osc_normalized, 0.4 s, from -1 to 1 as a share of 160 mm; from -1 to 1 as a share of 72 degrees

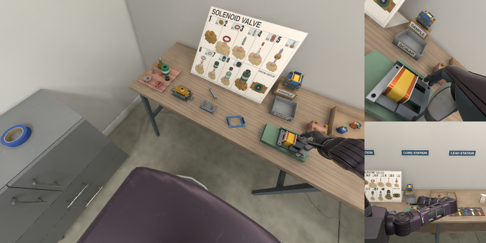R 499 -254 737, 1 3 -100, 99 -11 1, 78, tips 12 -6 105, 20 85 106, 5 85 105, -8 35 49, -18 35 44. Base. Camera 107 33 1236, 42 26 -87, 53 -85 0

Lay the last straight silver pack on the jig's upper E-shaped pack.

[0.000, 0.000, 0.028, 0.000, 0.000, 0.000, -0.95, 0.000, -0.007, 0.000, 0.000, 0.000, 0.000, 0.000, 0.000, 0.000, 0.001, -0.008, 0.028, 0.007, -0.015, 0.023, 0.000, 0.000, 0.000]
